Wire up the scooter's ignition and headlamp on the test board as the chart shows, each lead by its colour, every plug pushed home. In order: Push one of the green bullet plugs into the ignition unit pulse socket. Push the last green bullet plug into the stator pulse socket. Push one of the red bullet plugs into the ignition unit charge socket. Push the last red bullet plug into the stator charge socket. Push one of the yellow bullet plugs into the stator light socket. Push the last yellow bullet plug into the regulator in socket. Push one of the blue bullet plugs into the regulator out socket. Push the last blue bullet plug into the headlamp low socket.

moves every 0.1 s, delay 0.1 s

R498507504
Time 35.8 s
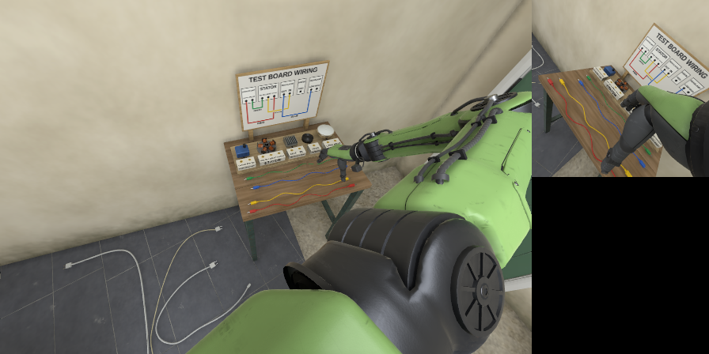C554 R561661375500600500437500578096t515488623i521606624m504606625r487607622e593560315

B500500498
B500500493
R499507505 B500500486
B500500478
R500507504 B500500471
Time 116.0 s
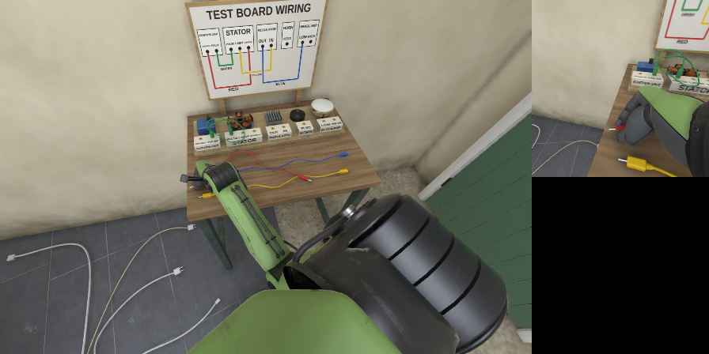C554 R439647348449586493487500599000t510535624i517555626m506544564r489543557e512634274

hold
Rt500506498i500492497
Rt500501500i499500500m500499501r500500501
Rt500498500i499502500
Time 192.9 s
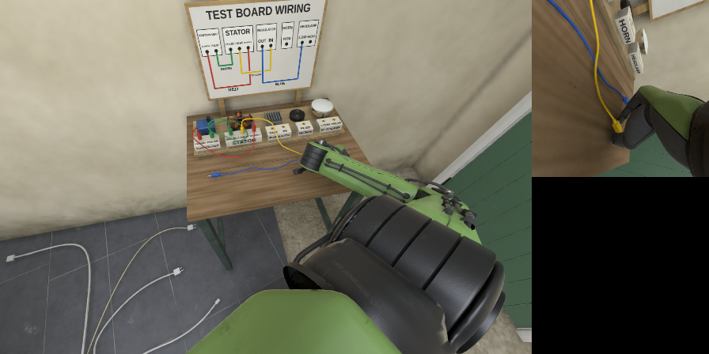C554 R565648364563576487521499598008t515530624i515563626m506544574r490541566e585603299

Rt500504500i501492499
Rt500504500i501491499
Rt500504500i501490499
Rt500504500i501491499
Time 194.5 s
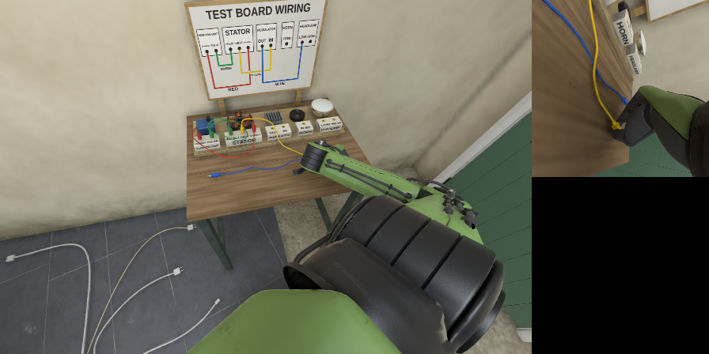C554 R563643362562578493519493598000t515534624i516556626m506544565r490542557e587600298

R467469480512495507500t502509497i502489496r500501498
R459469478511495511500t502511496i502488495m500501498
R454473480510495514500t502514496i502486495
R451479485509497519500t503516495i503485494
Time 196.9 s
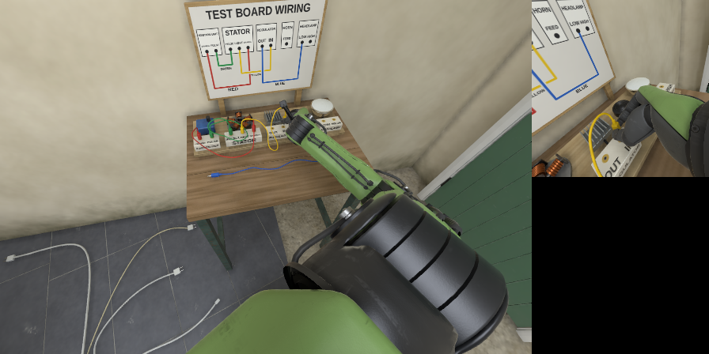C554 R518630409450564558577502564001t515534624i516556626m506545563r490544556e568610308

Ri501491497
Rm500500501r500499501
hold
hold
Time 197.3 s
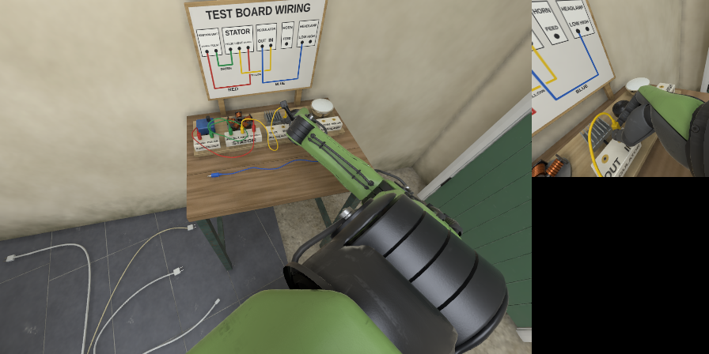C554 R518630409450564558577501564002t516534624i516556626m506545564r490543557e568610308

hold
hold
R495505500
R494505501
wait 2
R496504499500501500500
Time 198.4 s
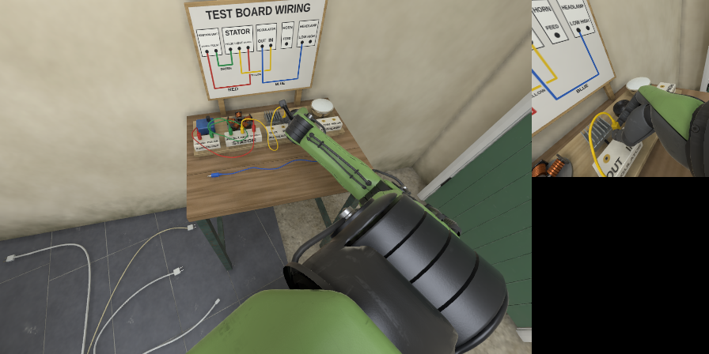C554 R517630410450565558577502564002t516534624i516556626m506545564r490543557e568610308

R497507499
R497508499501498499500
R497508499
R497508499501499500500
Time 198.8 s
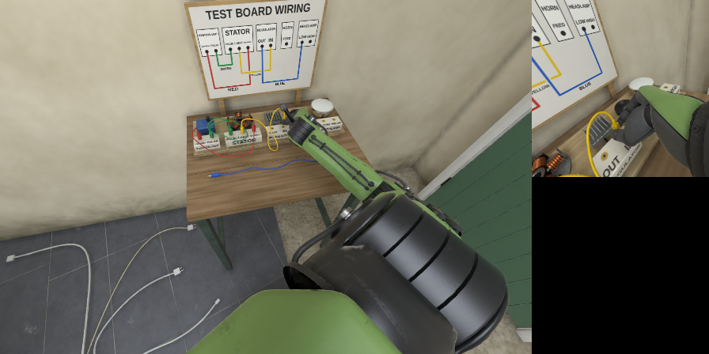C554 R517632410449565556573499568002t516534624i516556626m506545564r490543557e569610307

R496508499
R497508498500499500500
R496507498
hold
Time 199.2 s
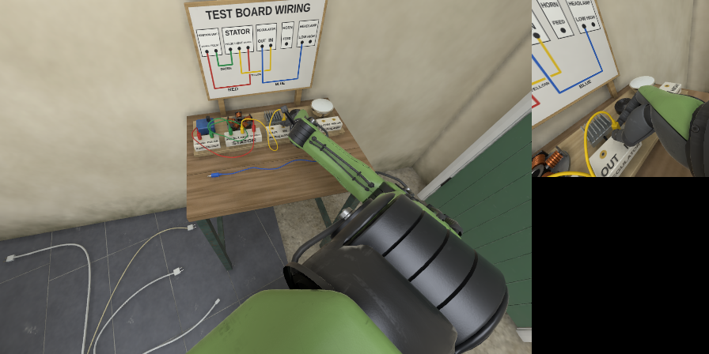C554 R517633409448565556572498569002t516534624i516556626m506545564r490543557e569610307

hold
hold
Rt500509497
hold
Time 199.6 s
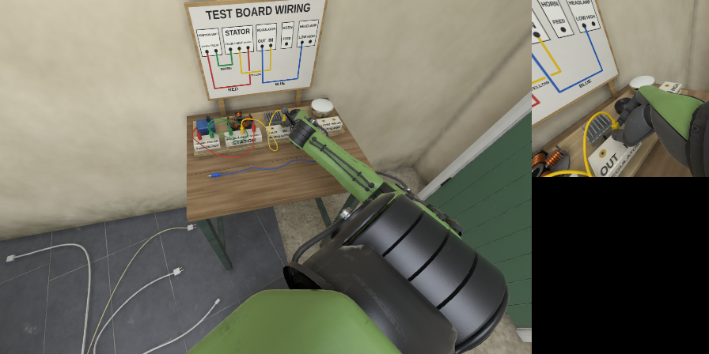C554 R517633410448565556572499569002t516534624i516556626m506545564r490543557e569610307

hold
hold
Rt502510497i502490496
R496506499t502514496i502486495
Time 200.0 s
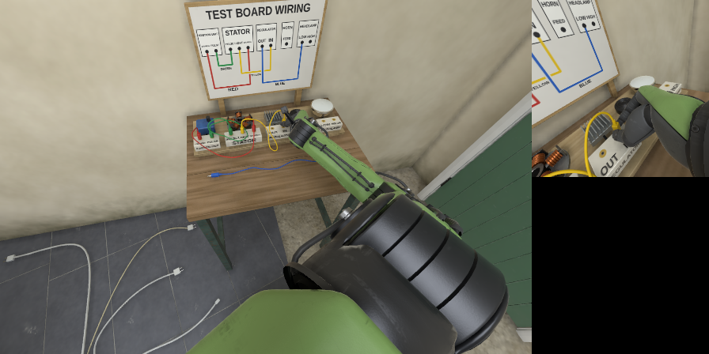C554 R517633410448565556572499569002t515534624i516556626m506545564r490543557e569610307

R496509499i502485495
R496511499500499500500t502515495m500500499r500501499
R496513499500498500500t502517494i503482493
R496515498t503520493i504479491
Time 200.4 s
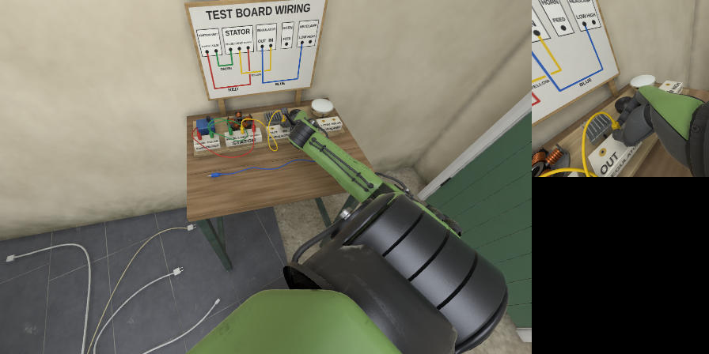C554 R516634410447564555571499570001t515535624i516556626m506545563r490543556e568611307

R496515498500498500500t503523491i505476489
R496517498t503525489i505473487
Rt503527488i506469485
R497515499t503528487i507468483
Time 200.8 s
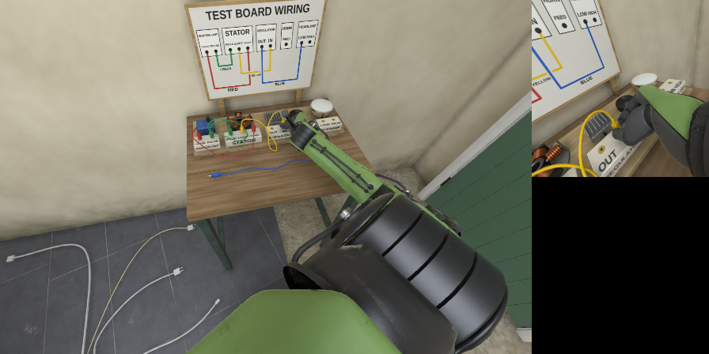C554 R516636410445564554570499572000t516537623i517557626m506545563r490544556e568611306

R497512500
R498512500
R497509499
R497507498499501499500
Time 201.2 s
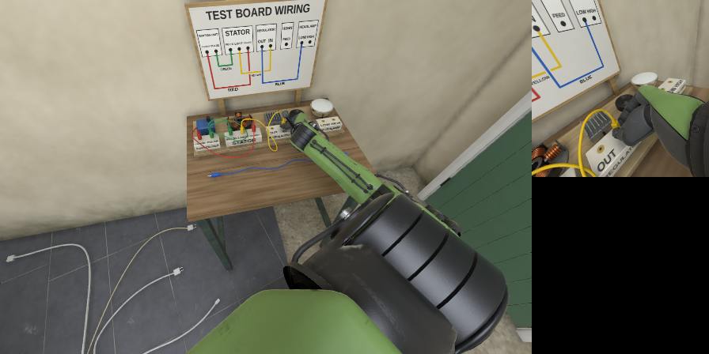C554 R516636410445564554570498572000t516536623i516557626m506545563r490544556e568611307

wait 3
Rt501515495i503483494
Rt500499500i500499500
R497507498t500498500i500501500
Rt500497500i500502500
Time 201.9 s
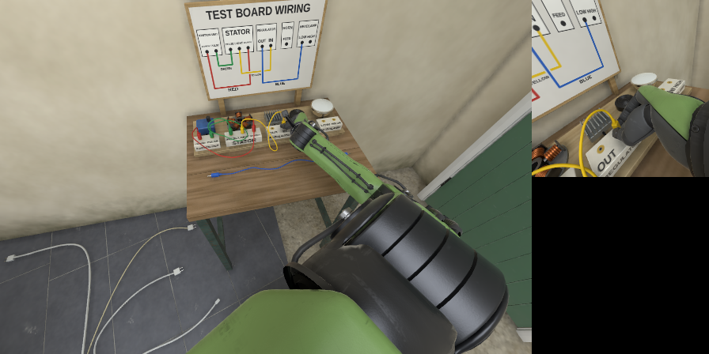C554 R516636410446565554570498571002t516535624i516559627m506545563r490544556e569611306

R496506499500501500500t500497500i500503499
R497503498t500492500i499509499m500500502r500499502
R499496494501501499500t500489500i499513498m500501504r500499505
R500489490501501497500t499492500i499510499m500499504r500499505
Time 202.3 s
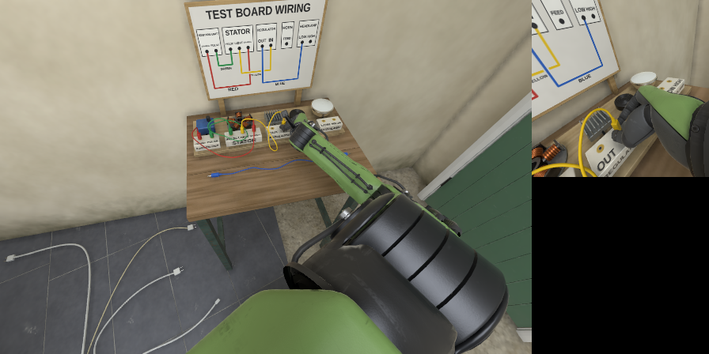C554 R517636409447565554571499571010t516530624i516564626m506545564r490543557e569611306

R498480481501501495500i499504500m500498507r500499505
R492474473501501494500i500500501m500498507r500499505
R480472465500496491500t500500501r500499504
R467476460499491488500r500499503
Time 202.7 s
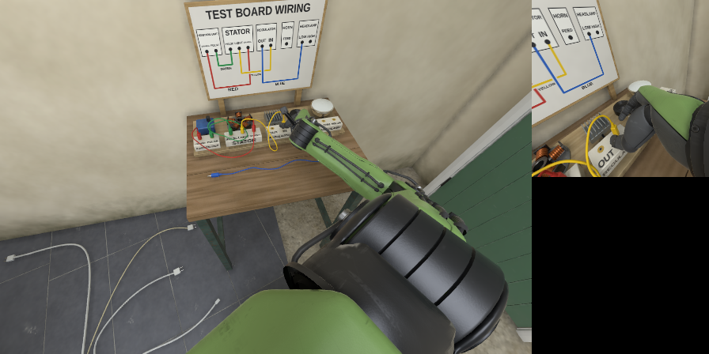C554 R516626401452568555571493570019t515523624i515571626m506543572r490541564e575607306

R457483458498486486500m500501502
R451489459497483486500r500499501
R447496461496481487500m500500501
R446501464495480488500
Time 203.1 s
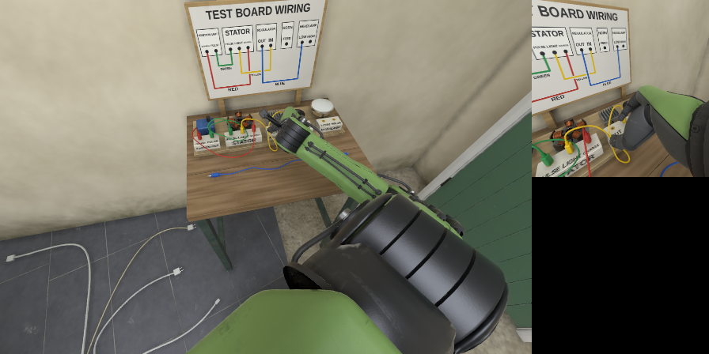C554 R500617385456578544553483583019t515524625i515571626m506544574r490540566e564616304

R445507465494479488500
R444510467493478489500
R444515469492478489500
R447520472491478489500
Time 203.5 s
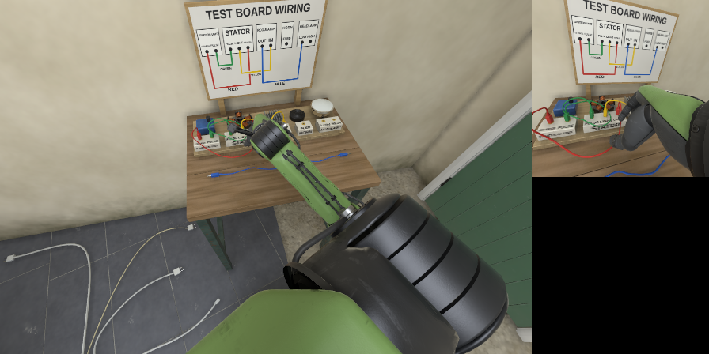C554 R477621369460589520519486597018t515524625i515571626m506543574r490540566e540627298

R453524475491479490500
R461527480492482491500
R472528486494486493500
R481527491496490495500
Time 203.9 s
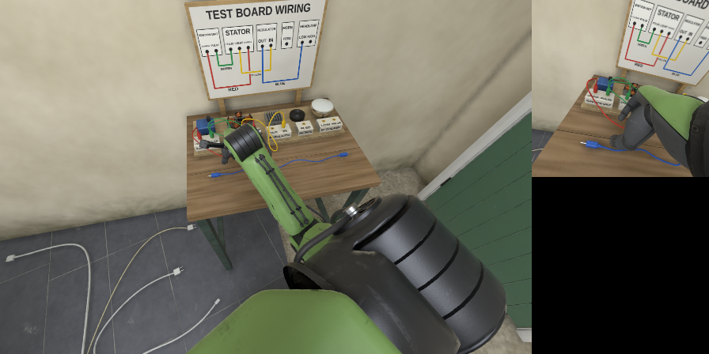C554 R462631360470595501493497600018t515524625i515571626m506543574r490540566e522631292

R489523495497494497500
R494518497
R498511499499499499500
hold
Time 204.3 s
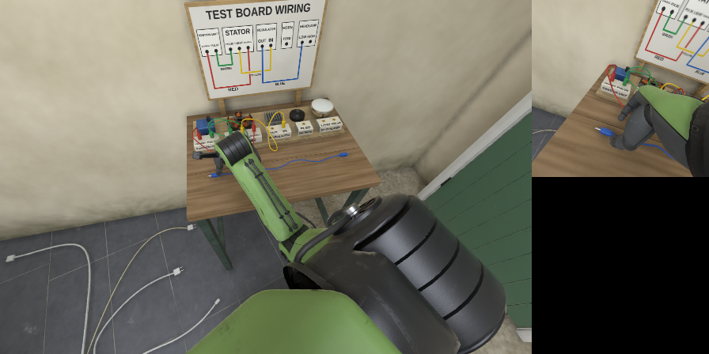C554 R459638358472596496487500599018t515524625i515571626m506543574r490540566e520631289

hold
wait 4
R500500499
R501499499
hold
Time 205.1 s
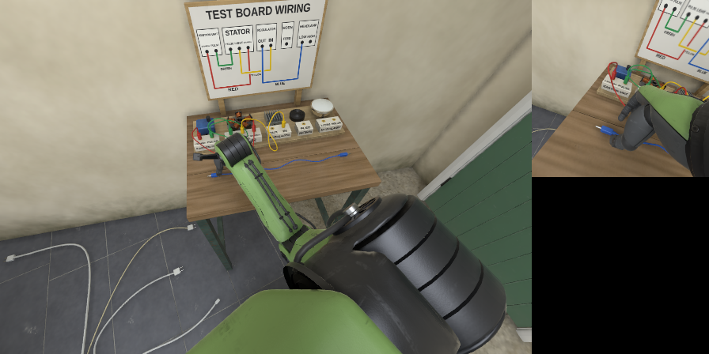C554 R460638358473596496487500599018t515524625i515571626m506543574r490540566e520631289

hold
hold
R496511501500501502500t500506500i500493500
R493521502500502504500
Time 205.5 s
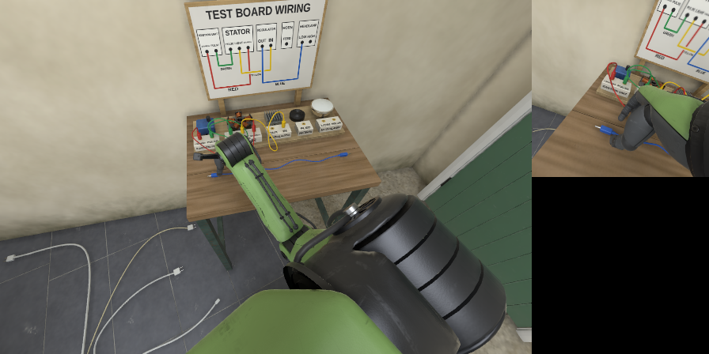C554 R459639359472596497487500599017t515525625i515569626m506543574r490540566e521631289

R492525502500502504500t500506500i500493500
R492521502500501503500t500505500i501493500
R494516501500501502500t500505500i501493500
R496511501t500505500i501493500
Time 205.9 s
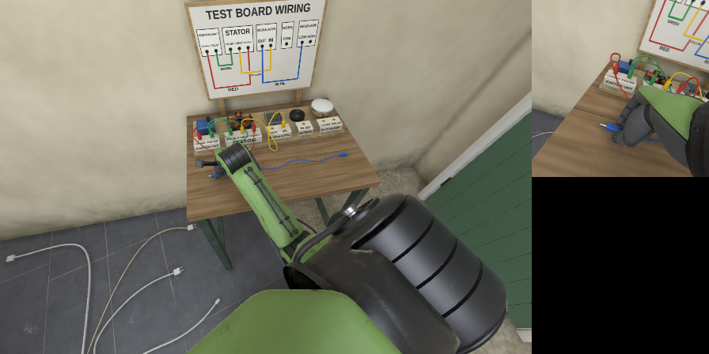C554 R457647359468595496489500599005t515532625i516560626m506543574r490540566e521633286

R498506500t500505500i501493500
R498503500500500500500t500502499i500496499
Rt500507497i501491496m500500499r500500499
Rt501513496i502486494m500500497r500500497
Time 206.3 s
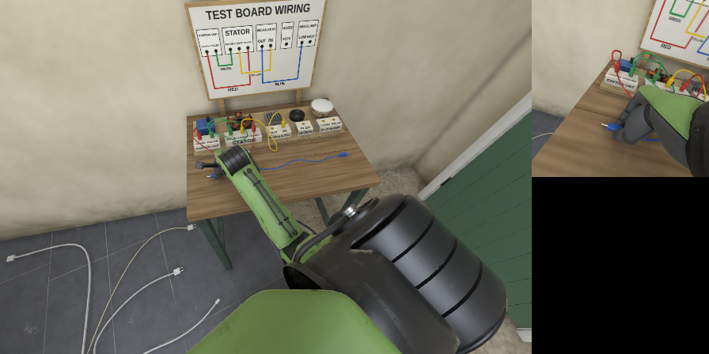C554 R456648360467594496489500599002t515533624i516556626m506543574r490540565e521633286

Rt502517494i503485493
Rm500500497r500500497
Rm500500497r500500497
Rt502516495i502485494m500500497
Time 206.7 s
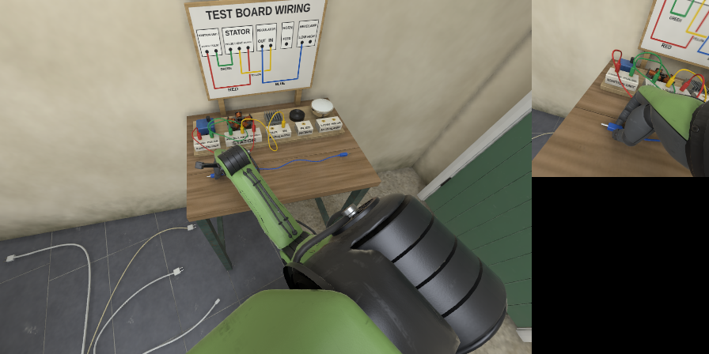C554 R456648360467594496489500599000t515535624i517556626m506543570r490540562e521633286

Ri502484494m500500497r500500497
hold
Rm500500497r500501497
hold
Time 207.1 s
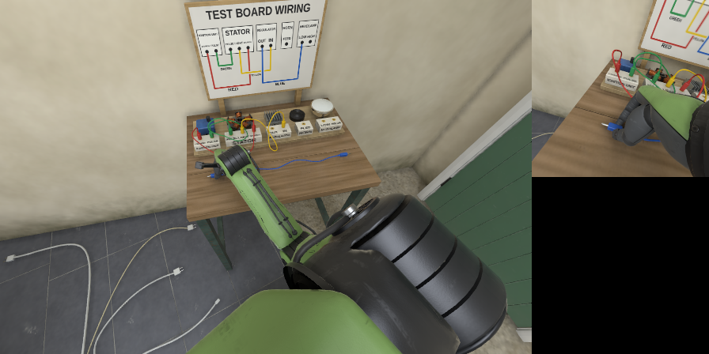C554 R456648360467594496489500599000t515535624i516556626m507544566r490541558e521633286

hold
R502491501502499500500m500500497r500501498
R505478501504498499500
R510469503509493495500t502514496i502486495m500501498
R515469504513489490500t502509498i502490497m500501499r499501499
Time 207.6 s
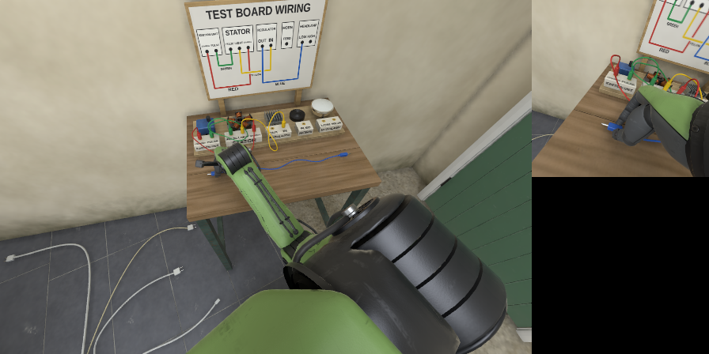C554 R458642360468595500487496599000t515535624i516556626m507544563r490542556e522632287

R519474505515486487500t501507498i501492497r499501500
R520480505516486485500m500500501r500501501
R521485506516486484500r500500501
R522487506516486484500t501508498
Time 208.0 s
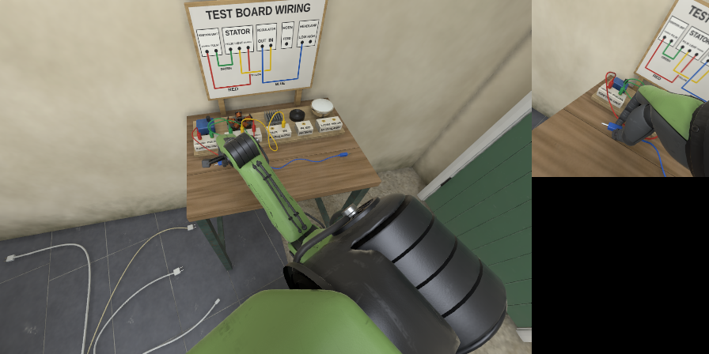C554 R466631363485598516466480592002t515534624i516556626m507545564r490543556e529631291

R522491507516487484500
R523493508517487484500
R523495508516488483500
R522497508516488483500
